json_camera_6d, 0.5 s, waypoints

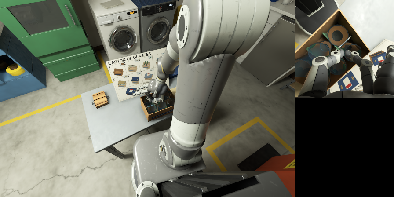R 30 10 786, -23 63 74, -91 -41 6, 0, tips 0 -12 175, 30 122 159, 0 8 178, -30 121 160. Base. Camera 773, 0 -54 -84
{"arm": {"position": [0.030, 0.010, 0.786], "rotation": [-0.344, 0.662, -0.666, -0.910, -0.409, 0.064], "gripper": 0.000, "thumb": [0.000, -0.012, 0.175], "index": [0.030, 0.122, 0.159], "middle": [0.000, 0.008, 0.178], "ring": [-0.030, 0.121, 0.160]}, "base": [0.000, 0.000, 0.000]}

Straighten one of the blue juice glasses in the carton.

{"arm": {"position": [0.028, 0.011, 0.781], "rotation": [-0.329, 0.670, -0.666, -0.895, -0.445, -0.006], "gripper": 0.000, "thumb": [0.000, 0.004, 0.167], "index": [0.030, 0.107, 0.170], "middle": [0.000, -0.019, 0.162], "ring": [-0.030, 0.106, 0.170]}, "base": [0.000, 0.000, 0.000]}
